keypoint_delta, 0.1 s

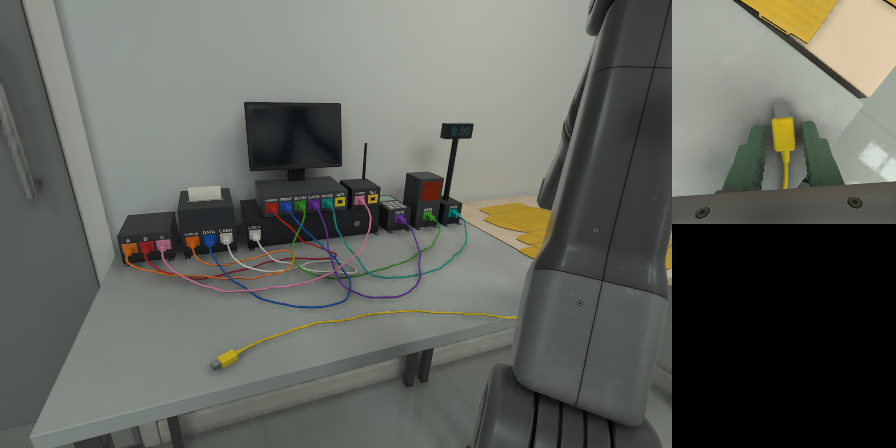R 495 381 614, 16 94 31, 89 0 -45, 28. Base. Camera 1195, 1 39 92, 100 -3 0

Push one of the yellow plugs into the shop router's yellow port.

R500500500525500488475500513 B500500500
